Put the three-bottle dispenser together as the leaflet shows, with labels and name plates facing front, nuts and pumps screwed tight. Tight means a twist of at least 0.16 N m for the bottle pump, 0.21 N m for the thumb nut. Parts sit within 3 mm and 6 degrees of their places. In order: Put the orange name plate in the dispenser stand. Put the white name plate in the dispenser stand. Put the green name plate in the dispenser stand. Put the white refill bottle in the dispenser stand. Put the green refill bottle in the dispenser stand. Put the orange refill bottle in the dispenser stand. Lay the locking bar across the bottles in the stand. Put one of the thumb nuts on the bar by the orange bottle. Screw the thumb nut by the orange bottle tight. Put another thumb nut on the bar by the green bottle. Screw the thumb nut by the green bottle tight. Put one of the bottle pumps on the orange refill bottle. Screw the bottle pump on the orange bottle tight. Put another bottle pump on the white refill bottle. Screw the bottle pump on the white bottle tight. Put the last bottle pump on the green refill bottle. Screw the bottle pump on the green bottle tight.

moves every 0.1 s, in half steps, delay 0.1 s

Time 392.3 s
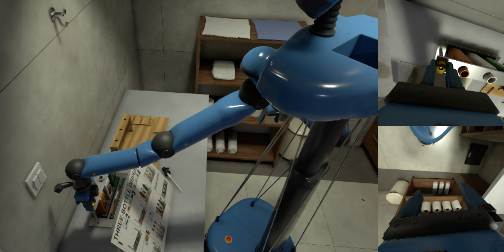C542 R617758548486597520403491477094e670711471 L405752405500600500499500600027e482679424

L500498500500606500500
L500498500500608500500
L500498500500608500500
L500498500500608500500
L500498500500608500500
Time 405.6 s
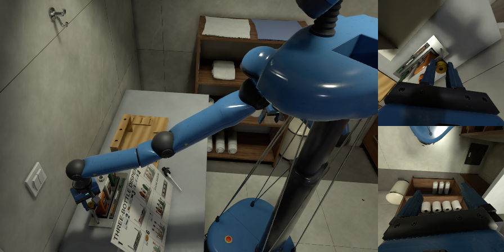C542 R617758548486597520403491477094e670711471 L405753405500600500420500440028e482679424

L500498500500508500500
L500498500500548500500
L500498500500592500500
L500498500500610500500
L500500500500614500500
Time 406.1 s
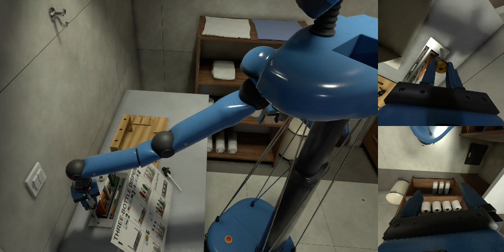C542 R617758548486597520403491477094e670711471 L405753405500600500404500471028e482679424

L499500498500616500500
L500500500500616500500
L500500500500614500500
L500500500500606500513
L500500500500568500500
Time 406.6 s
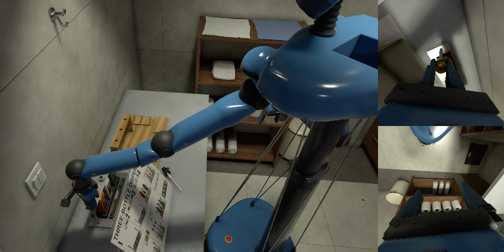C542 R617758548486597520403491477094e670711471 L405752405500600500429500571028e481679424

hold
hold
hold
hold
hold
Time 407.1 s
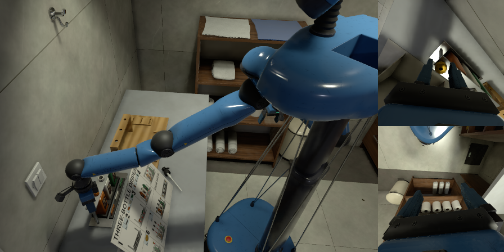C542 R617758548486597520403491477094e670711471 L405753405500600500453500588040e481679424

hold
L501488502
L502476504501500502500
L501470517499502507500
L506470532499502512500
L510474550497502517497
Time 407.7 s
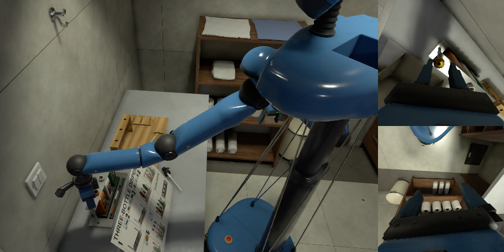C542 R617758548486597520403491477094e670711471 L405747408496600500454499589040e484684425

L514482568496504524500
L517490583496506529500
L517494589497506528500
L518498591499506527500
L519502593501508526500
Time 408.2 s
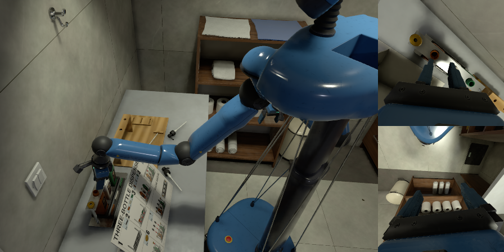C542 R617758548486597520403491477094e670711471 L409743428473596497459491591037e501705436

L521506596504508522500
L522508600504510518500
L525508601505512511500
L526508603507512506500
L526508603506514504500
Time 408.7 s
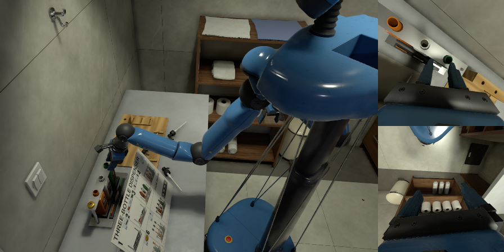C542 R617758548486597520403491477094e670711471 L416745456457590503470482594037e516715446

L528510602505514502500
L528512602504512500500
L527516600500512500500
L526518598497510504500
L526520598495508509500
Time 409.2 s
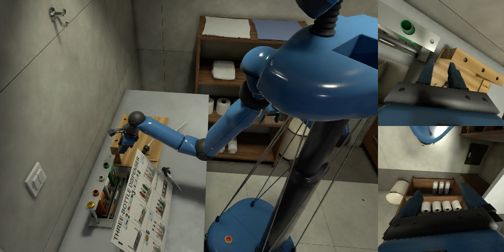C542 R617758548486597520403491477094e670711471 L423749484456589510481480596037e522717454

L522528589491506513500
L519540577487502519500
L508554554484498523500
L492568521483496526500
L472572497483496526500
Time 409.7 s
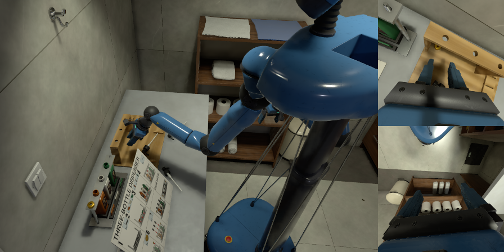C542 R617758548486597520403491477094e670711471 L427760505442582501486489598037e528718462

L456568487484496527500
L450554488488496526500
L456542490490496520500
L464528490492496515500
L477518493495498509500
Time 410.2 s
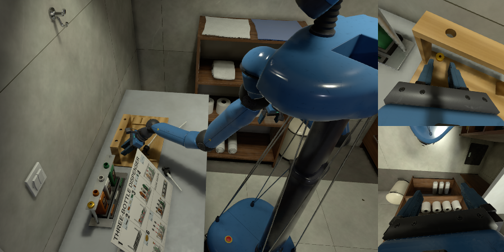C542 R617758548486597520403491477094e670711471 L417775502427568489484498599037e524716466

L487508495
hold
L498500496
L499500498
hold
